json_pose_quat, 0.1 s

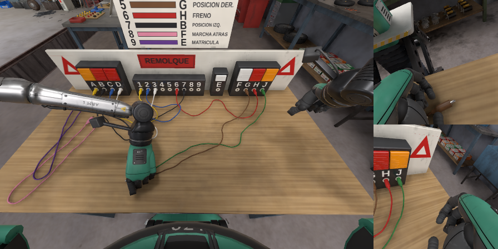R 436 -349 137, 20 16 -97, 64 -77 0, 13, tips 17 27 106, 17 67 108, 6 43 74, -10 40 66, -21 39 60. L 252 163 15, -5 26 -96, 98 19 0, 13, tips 17 -27 107, 17 -67 108, 6 -44 74, -10 -40 66, -21 -39 60. Base. Head 0 46. Camera 128 0 451, 61 0 -79, 0 -100 0
{"right": {"position": [0.436, -0.349, 0.137], "rotation": [0.043, -0.932, -0.339, -0.122], "gripper": 0.013, "thumb": [0.017, 0.027, 0.106], "index": [0.017, 0.067, 0.108], "middle": [0.006, 0.043, 0.074], "ring": [-0.010, 0.040, 0.066], "little": [-0.021, 0.039, 0.060]}, "left": {"position": [0.252, 0.163, 0.015], "rotation": [0.106, -0.633, -0.762, -0.084], "gripper": 0.013, "thumb": [0.017, -0.027, 0.107], "index": [0.017, -0.067, 0.108], "middle": [0.006, -0.044, 0.074], "ring": [-0.010, -0.040, 0.066], "little": [-0.021, -0.039, 0.060]}, "base": [0.000, 0.000, 0.000], "head": [0.000, 0.799]}

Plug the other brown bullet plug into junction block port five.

{"right": {"thumb": [0.018, 0.027, 0.106], "index": [0.017, 0.066, 0.108], "middle": [0.006, 0.044, 0.074], "little": [-0.021, 0.039, 0.059]}, "left": {"position": [0.252, 0.165, -0.001], "rotation": [0.104, -0.633, -0.763, -0.085], "index": [0.017, -0.066, 0.108]}}
